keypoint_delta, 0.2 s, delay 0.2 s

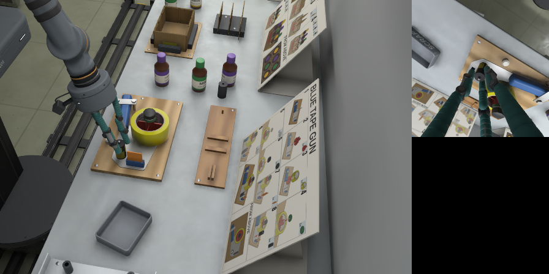R -178 836 717, 29 94 -15, -84 33 44, 29. Camera 899, 4 74 67, 100 -6 0

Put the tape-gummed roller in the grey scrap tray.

R500483498476509513522491488
